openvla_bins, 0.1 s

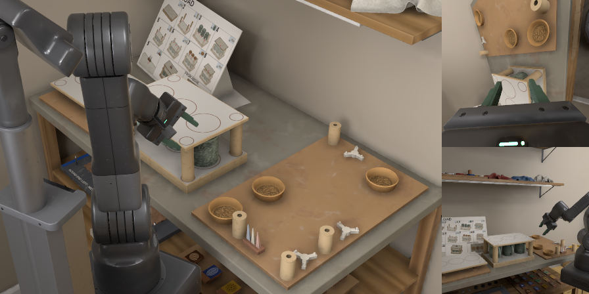R -88 -32 1614, 50 34 80, -61 79 5, 58. Base. Camera 1142, 1 -81 -58

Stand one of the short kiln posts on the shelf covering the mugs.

139 140 125 120 122 139 134 128 128 128
